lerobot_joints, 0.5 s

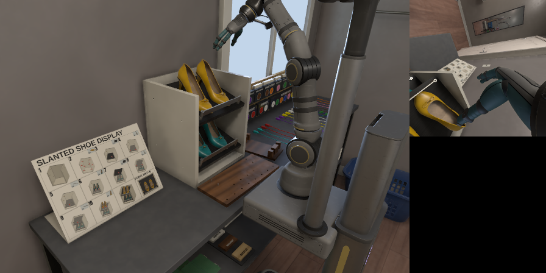R joints -3 7 -29 49 53 106 -103, 422 0 591, 53 0 -85, 0 100 0, 81, tips 13 -10 103, 20 89 104, 6 89 105. Torso joints 572. Base. Camera -243 882 773, 58 -68 -45, -75 -66 2
{"j1.pos": -3.0, "j2.pos": 6.6, "j3.pos": -29.5, "j4.pos": 48.8, "j5.pos": 52.7, "j6.pos": 106.2, "j7.pos": -102.5, "grip.pos": 100, "thumb_x.pos": 12.8, "thumb_y.pos": -10.5, "thumb_z.pos": 103.2, "index_x.pos": 20.0, "index_y.pos": 89.3, "index_z.pos": 104.2, "middle_x.pos": 5.9, "middle_y.pos": 89.3, "middle_z.pos": 105.5, "t1.pos": 572.5, "forward.pos": 0.0, "left.pos": 0.0, "turn_left.pos": 0.0}

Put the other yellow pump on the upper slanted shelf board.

{"done": true}
